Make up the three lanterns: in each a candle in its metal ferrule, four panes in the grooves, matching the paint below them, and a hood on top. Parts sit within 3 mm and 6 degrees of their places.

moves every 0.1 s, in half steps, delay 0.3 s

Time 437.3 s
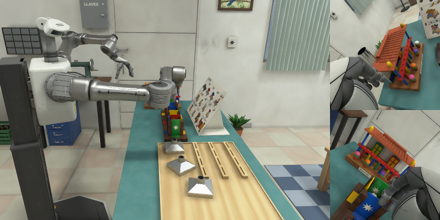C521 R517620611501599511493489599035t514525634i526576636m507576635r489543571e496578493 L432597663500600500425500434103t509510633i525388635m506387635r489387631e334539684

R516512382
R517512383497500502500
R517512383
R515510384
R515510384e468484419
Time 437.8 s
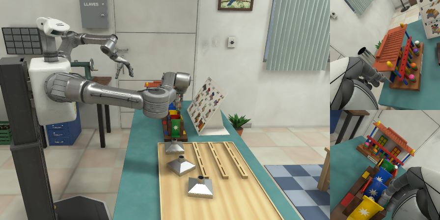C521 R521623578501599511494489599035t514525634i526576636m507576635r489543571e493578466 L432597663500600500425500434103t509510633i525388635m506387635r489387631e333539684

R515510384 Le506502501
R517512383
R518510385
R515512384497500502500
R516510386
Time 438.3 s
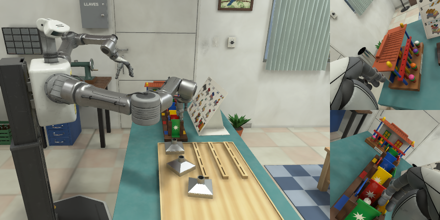C521 R525626549500600510494490599035t514525634i526576636m507576635r489543571e485574443 L432597663500600500425500434103t509510633i525388635m506387635r489387631e333539684

R515510387
R516510386
R515508387
R516508386
R516508386e474482474
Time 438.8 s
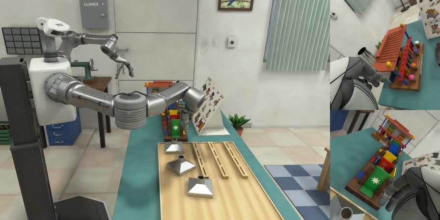C521 R529629519500600509494491599035t514525634i526576636m507576635r489543571e474570427 L432597663500600500425500434103t509510633i525388635m506387635r489387631e334539684

R516510389
R516510389
R515510387496502500500
R515508387
R515508387
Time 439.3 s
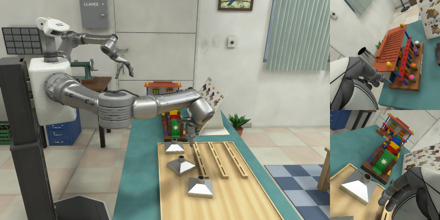C521 R533632489500600509494491599035t514525634i526576636m507576635r489543571e464566418 L432597663500600500425500434103t509510633i525388635m506387635r489387631e334539684

R516508389
R514510390
R512508398e510514505
R509506419e512510509
R507504446
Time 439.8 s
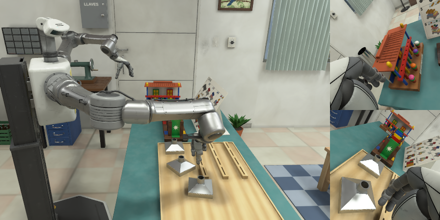C521 R538634459500600508495492600035t514525634i526576636m507576635r489543571e460566414 L432597663500600500425500434103t509510633i525388635m506387635r489387631e334539684

R503502475
hold
R497496502
hold
R496502505
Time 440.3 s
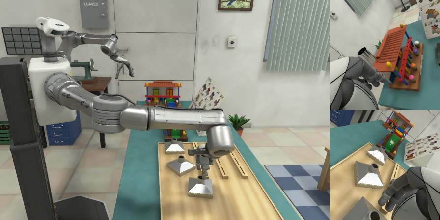C521 R540637441500600508495492600035t514525634i526576636m507576635r489543571e461568415 L432597663500600500425500434103t509510633i525388635m506387635r489387631e334539684

R496522517
R497538525
R497544521
R496538509t501504500i500497500m499498500
R497522502t501506500i500495500m499495500
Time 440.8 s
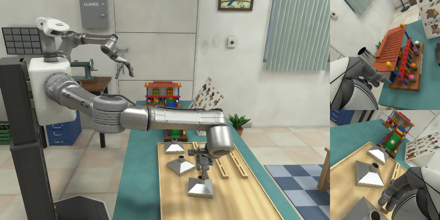C521 R540638442500600507495493600035t514525634i526576636m507576635r489543571e462569415 L432597663500600500425500434103t509510633i525388635m506387635r489387631e334539684

R497508499t501506500i500495500m500495500
R497500499t501505500i500494500m500495500
R497500502t501504500i500494500m500495500
R497502502t500502500i500497500m500501500
Rt500506498i499498499m500498499
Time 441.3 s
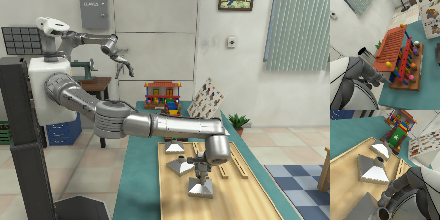C521 R540647445499600507495493600027t515529634i526573636m506572635r489543571e463573416 L432597663500600500425500434103t509510633i525388635m506387635r489387631e334539684

R497502499t501514496i499496498m500495498r500500497
Rt502519493i498492497m500491496
R498500501t501518494r500500497
Rt501517495i499491498m500491497r500500497
Rt501517495r500500497
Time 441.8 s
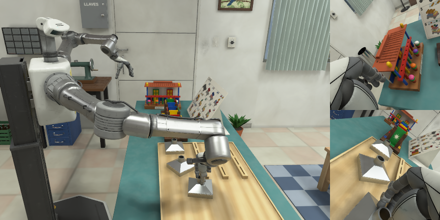C521 R540647445500600507495493600021t516533634i526569635m507570635r489543570e463573416 L432597663500600500425500434103t509510633i525388635m506387635r489387631e334539684

Rt501517495r500500497
Rt501518495r500501497
Rt501518495r500501497
R498492501t501518495r500501497
R498468501t501518495r500501498
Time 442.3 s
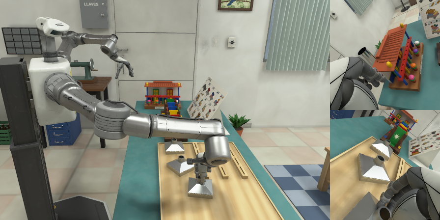C521 R540647445500600507495493600019t516533634i526568635m507569635r489543565e463574416 L432597663500600500425500434103t509510633i525388635m506387635r489387631e334539684

R497440507t501518494r500501498
R492410521t501517494r500501499
R489400540500498500500t501517494r500501499
R487410567t501517494e496458500
R485430589500498500500t501517495e500466504
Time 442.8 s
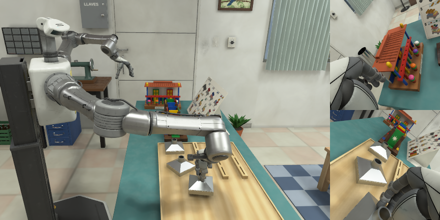C521 R540642445500600507495493600019t516533634i526568636m507570635r489545561e462571415 L432597663500600500425500434103t509510633i525388635m506387635r489387631e334539684

R482450603500498500500t501517495
R481466609t501517495
R481478613503496501500t501517495
R481484613t501517495
R480488616502496499500t501517495
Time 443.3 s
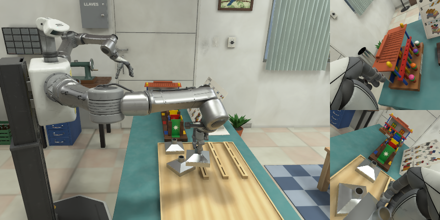C521 R537622463500600506494494600019t516533634i526568636m507570635r489546560e460560415 L432597663500600500425500434103t509510633i525388635m506387635r489387631e334539684

R479488614502496499500t501517495e532512529
R479488614502496499500t501517494
R481486613t501517495
R481488613500496500500t501517495
R481488613t501517495i498491497
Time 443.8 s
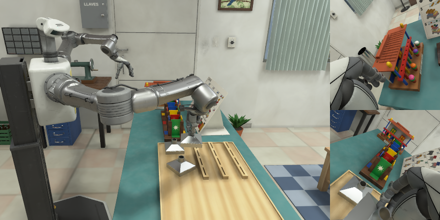C521 R533618493499600506490494599019t516533634i526568636m507569635r489546560e466563420 L432597663500600500425500434103t509510633i525388635m506387635r489387631e334539684

R481490613502496499500t501517495
R479488614502496499500t501517495e547518565
R479488614502496499500t501518494e546514570
R479488614502496499500t501518494e547512575
R481488613502496499500t501518494
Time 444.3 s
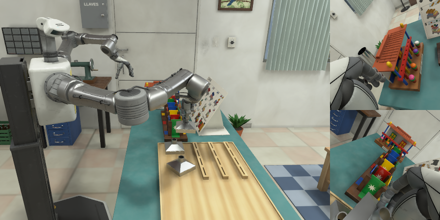C521 R529616523499600506487494599019t516533634i526568635m507569635r489546560e477568432 L432597663500600500425500434103t509510633i525388635m506387635r489387631e334539684

R481488613502496499500t501518494
R480488611t501517494
R480488611502496499500t501517494
R482488610t501517495e528502598
R483490612502496499500t501517495e523500601
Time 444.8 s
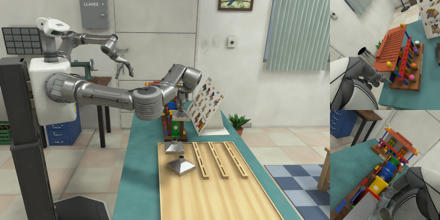C521 R525613554498600506483494598019t516533634i526568635m507569635r489546560e488571451 L432597663500600500425500434103t509510633i525388635m506387635r489387631e334539684

R483488612t501517495e518498604
R480490611502496499500t501518495
R480488611t501518495
R482488610502498499500t501518495
R483488612502498499500t501518494
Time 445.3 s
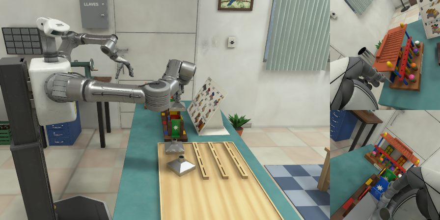C521 R521611584498600506480494598019t516533634i526568635m507569635r489546560e495572476 L432597663500600500425500434103t509510633i525388635m506387635r489387631e334539684

R483490612502496499500t501518494e484490618
R483490609t501518494
R484494607502498499500t501517494m499491496
R484514599t501517494
R486532584t501517495
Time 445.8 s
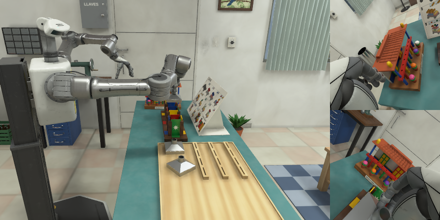C521 R517608614497600506477494597019t516533634i526568635m507569635r489546560e495571506 L432597663500600500425500434103t509510633i525388635m506387635r489387631e334538684

R492544547t501518495
R498540515t501518495m500492497
R502524496t501518495
Rt501518495
Rt501518495
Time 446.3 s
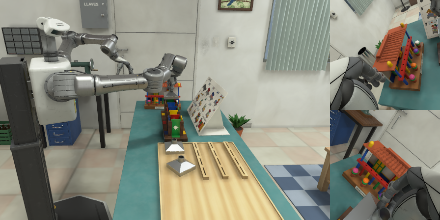C521 R513614638497600506476494597019t516533634i526568635m506569635r489546560e487572531 L432598664500600500425500434103t509510633i525388635m506387635r489387631e334538684

Rt501518495
Rt501518495
Rt501518494
R499504494t501518494
R499512494498498501500t501518494
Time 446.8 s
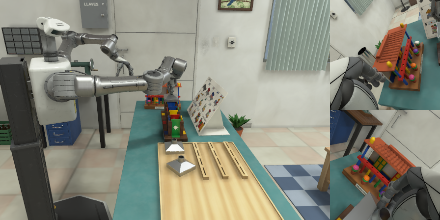C521 R514617638498600506476493597019t516533634i526568635m507569635r489546560e487574531 L432597663500600500425500434103t509510633i525388635m506387635r489387631e334538684

R499518494496498500500t501518495
R498520497t501518495
R498518497t501518495
R498514497t501518494
R498508497t501518494
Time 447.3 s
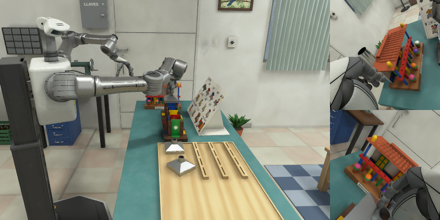C521 R514619638497600505475494597019t516533634i526568635m507569635r489546560e486575532 L432597663500600500425500434103t509510633i525388635m506387635r489387631e334538684

Rt501518494
Rt501518494
Rt501518494
Rt500518494
Rt500518494
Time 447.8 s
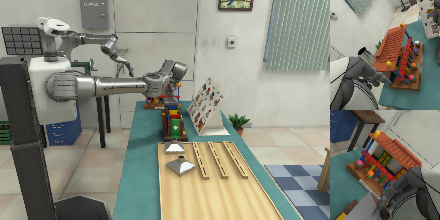C521 R514623638498600504475495597019t516533634i526568635m507569635r489546560e486577533 L432597663500600500425500434103t509510633i525388635m506387635r489387631e334538684

Rt500512497i499495499m500495498
Rt500503500i500499500m500499500
Rt500499500i500501500m500501500
hold
Rt500500499i500501500m500501500
Rt500499500i500501500m500501500
Rt499497500i500504500m500504500
Rt499493500i500506500m500506500r500498504
Rt499495500r500497507
Rm500502500r500497507
Ri499501500r500499506
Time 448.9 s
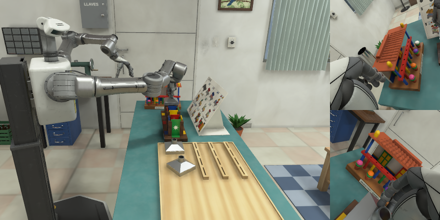C521 R514623638498600504475495597028t515529634i526572636m507573635r489546560e486577533 L432597663500600500425500434103t509510633i525388635m506387635r489387631e334538684

Rr500500504
Rr500501503
hold
hold
R499478494e499486506
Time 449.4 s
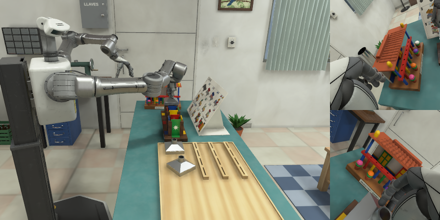C521 R514623638498600504475495597036t514525634i525576636m507577635r489543570e486577533 L432597663500600500425500434103t509510633i525388635m506387635r489387631e334538684

R499458491e501474502
R500446467e516472476
R502452440e527482441
R505476410501502502500e537496411
R507500394501504502500
R507514387
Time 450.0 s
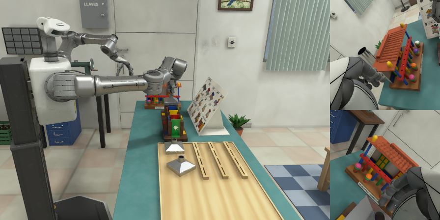C521 R514617636498600504475495597036t514525634i525576636m507577635r489544571e488573529 L432598664500600500425500434103t509510633i525388635m506387635r489387631e334538684

R506516388501504502500
R506516388
R506516388498504501500
R507518387498504501500e499508397
R507518387499504503500e494506400
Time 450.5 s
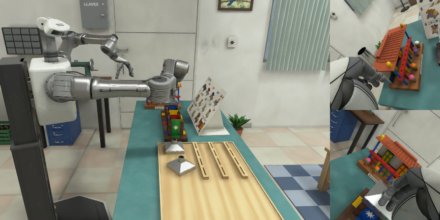C521 R515615613498600505477494597036t514525634i525576636m507577635r489544571e496574501 L432597663500600500425500434103t509510633i525388635m506387635r489387631e333539684

R507516387501504502500e488504397
R507516387500504500500e483500400
R507516387500504500500
R507516387498504501500
R507516390498504501500
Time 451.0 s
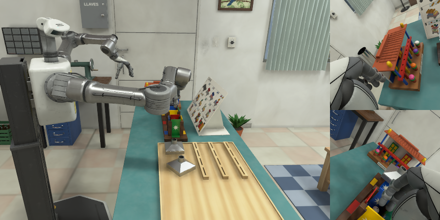C521 R517620582498600506482494598036t514525634i525576636m507577635r489544571e495576472 L432598663500600500425500434103t509510633i525388635m506387635r489387631e333539684

R507516390498504501500
R507518390501504502500
R507516390501504502500
R505516391500504500500e456480426
R505516391498504501500e459474434
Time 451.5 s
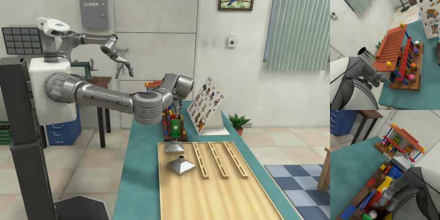C521 R519625553499600506486494599036t514525634i525576636m507577635r489544571e486575447 L432597663500600500425500434103t509510633i525388635m506387635r489387631e333539684

R507516390498504501500
R508514391500504500500
R506516393500504500500
R506516393498504501500
R505516391498504501500
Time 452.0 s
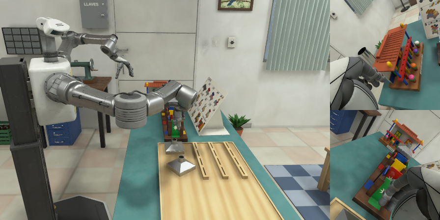C521 R520629525499600507489493599036t514525634i525576636m507577635r489544571e474570427 L432597663500600500425500434103t509510633i525388635m506387635r489387631e334539684

R506514393500504500500
R507514394500504500500
R506514400
R503512418498502501500
R502508442
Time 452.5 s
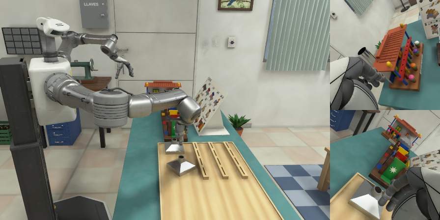C521 R522634496500600508493492599036t514525634i525576636m507577635r489544571e461564415 L432597663500600500425500434103t509510633i525388635m506387635r489387631e334539684

R500504469e497492499
R498500489
hold
hold
hold
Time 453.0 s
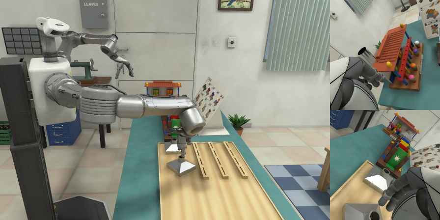C521 R523637477499600508495492600036t514525634i525576636m507577635r489544571e455559411 L432597663500600500425500434103t509510633i525388635m506387635r489387631e334539684

hold
R497498502
R496498505
hold
hold
hold
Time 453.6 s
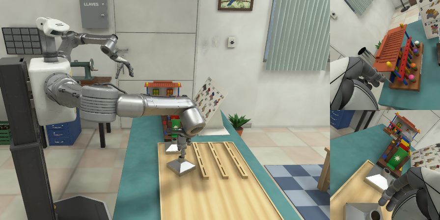C521 R523637477499600507495493600036t514525634i525576636m507577635r489544571e455559411 L432597663500600500425500434103t509510633i525388635m506387635r489387631e334539684

R497518514
R496536524
R497546521
R498540508t500502500i500498500m500498500
R498526501t501505500i500494500m500495500
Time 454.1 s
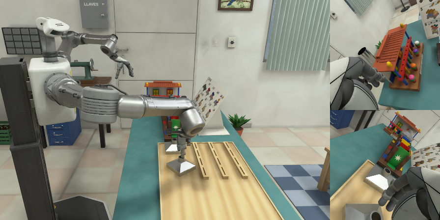C521 R522639480499600507495493600036t514525634i525576636m507577635r489544571e456560412 L432597663500600500425500434103t509510633i525388635m506387635r489387631e334539684

R497510499t501505500m500495500
Rt501505500i500494500m500495500
R498500501t501504500i500494500m500495500
R498502501t500501500i500494500m500495500
Rt500504499i500498499m500499499
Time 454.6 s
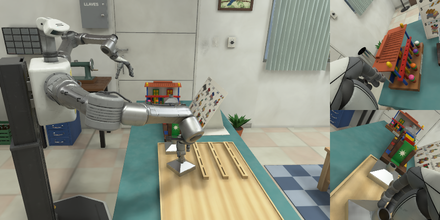C521 R523647481499600507495493600026t515530634i525571636m507572635r489544571e458565413 L432597663500600500425500434103t509510633i525388635m506387635r489387631e334539684

R497502499t501512497i499496498m500497498r500500498
R497502499t502519494i499494497m500494497r500500497
Rt502519494i499492497m500492497r500500497
Rt501518495i499490497m500491497r500500497
R497500499t501517495r500500497
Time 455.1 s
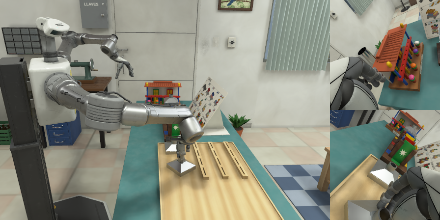C521 R523647482499600507495493600021t515531634i526568635m507570635r489544570e458566413 L432597663500600500425500434103t509510633i525388635m506387635r489387631e334539684

Rt501517495r500500497
Rt501517495r500500497
Rt501517495r500501497
R499496498t501517495r500501497
R498474501t501517495
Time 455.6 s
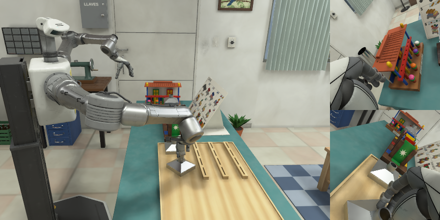C521 R522647482499600507495493600020t516532634i526567635m507569635r489544565e458566413 L432597663500600500425500434103t509510633i525388635m506387635r489387631e334539684

R498446504t501517495r500501498
R496418519t502517495
R496402538499502498500t502518495r500501499
R492410566500506500500t502518495r500501499
R493426587500510500500t502518495
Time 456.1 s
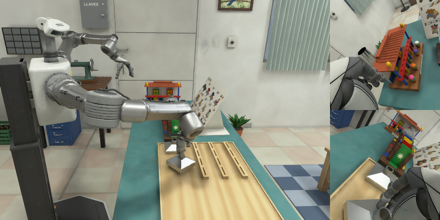C521 R523641482499600507495493600020t516532634i526567635m507569635r489545561e457563412 L432597663500600500425500434103t509510633i525388635m506387635r489387631e334539684

R491446602500514500500t502518495e528502523
R492460609500516500500t502518495e538510531
R491468614502518499500t502518495e544518536
R488474613502518499500t502518495
R488476613502518499500t502518494
